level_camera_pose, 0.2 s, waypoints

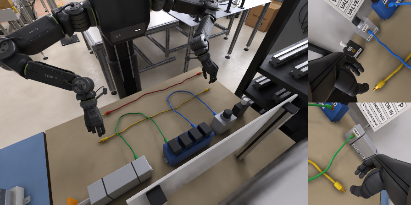R -256 572 332, -14 98 -12, 50 -4 -87, 26, tips 13 20 105, 20 58 105, 5 58 105, -8 34 55, -18 33 50. L 277 569 635, 19 98 5, -49 5 87, 26, tips 12 -20 104, 20 -58 105, 5 -58 105, -8 -34 55, -18 -33 50. Base. Camera 1505, -3 77 64, 100 4 0
R436643333486598488550496413026t500500500i500500500m500500500r500500500l500500500 L569642409519598505451505587026t500500500i500500500m500500500r500500500l500500500 B500500500

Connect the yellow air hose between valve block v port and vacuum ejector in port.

R437643333486598488550496413025i500501500m500501500l500500499 L570643408519598506451504587025t501500500i500499500 B494497499
